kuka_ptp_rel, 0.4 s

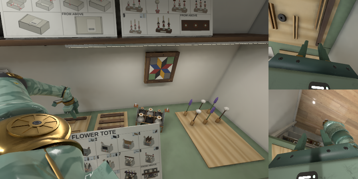R joints 70 96 -75 123 -124 97 -87, 312 -454 1041, 1 -2 -100, -100 8 -1, 48. L joints 61 99 -106 70 -77 56 -98, 174 717 903, 1 -1 -100, 67 75 0, 35. Torso joints 408. Base. Head 42 34. Camera 109 59 1464, 62 56 -56, 67 -74 0

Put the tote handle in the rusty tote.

R: PTP_REL {A1 -0.01, A2 0.12, A3 -0.05, A4 0.01, A5 0.08, A6 -0.14, A7 -0.04}
R: GRIP(48.8)
L: PTP_REL {A1 -3.38, A2 -11.17, A3 -6.75, A4 -17.35, A5 17.90, A6 -1.14, A7 -11.89}
